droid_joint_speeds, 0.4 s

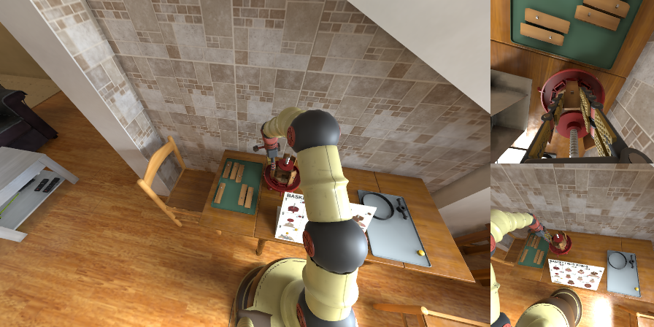R joints -12 34 19 82 -14 46 100, 681 95 944, 3 -16 -99, 98 21 0, 35. Torso joints 265. Base. Camera 55 200 1749, 61 5 -79, 9 -100 0

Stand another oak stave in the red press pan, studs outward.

[0.00, -0.08, -0.03, 0.01, 0.02, 0.09, -0.03, 0.81, 0.000, 0.000, 0.000, 0.000]
